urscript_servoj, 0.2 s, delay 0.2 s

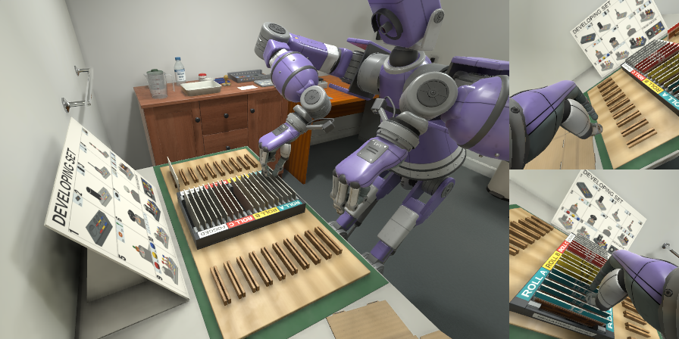R joints 138 21 -116 121 53 -80 116, 502 -14 948, 13 0 -99, 98 -13 13, 2, tips 16 34 123, 16 57 125, 7 46 63, -10 43 56. L joints 124 73 -83 124 69 -76 54, 494 259 1025, 0 0 -100, -100 0 0, 2, tips 15 -35 125, 16 -60 126, 6 -43 74, -10 -41 66. Torso joints 395. Base. Camera 824 536 1348, -38 -76 -52, -90 44 0
servoj([2.4149, 0.3670, -2.0193, 2.1035, 0.9181, -1.3877, 2.0225]) # right
rq_move(249) # right
set_thumb([0.016, 0.034, 0.123]) # right
set_index([0.016, 0.057, 0.125]) # right
set_middle([0.007, 0.046, 0.063]) # right
set_ring([-0.010, 0.043, 0.056]) # right
servoj([2.1728, 1.2669, -1.4546, 2.1661, 1.2006, -1.3252, 0.9390]) # left
rq_move(250) # left
set_thumb([0.015, -0.035, 0.125]) # left
set_index([0.016, -0.060, 0.126]) # left
set_middle([0.006, -0.043, 0.074]) # left
set_ring([-0.010, -0.041, 0.066]) # left
set_torso([0.395])
set_base([0.000, 0.000, 0.0000])

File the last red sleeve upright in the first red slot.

servoj([2.4324, 0.5209, -2.0661, 1.9182, 0.9634, -1.1484, 1.7117]) # right
set_thumb([0.015, 0.034, 0.125]) # right
set_index([0.016, 0.058, 0.125]) # right
set_middle([0.007, 0.043, 0.068]) # right
set_ring([-0.010, 0.041, 0.063]) # right
servoj([2.2109, 1.2675, -1.5035, 2.1659, 1.2025, -1.3108, 0.9451]) # left
rq_move(251) # left
set_index([0.016, -0.059, 0.126]) # left
set_ring([-0.010, -0.041, 0.065]) # left
set_torso([0.396])
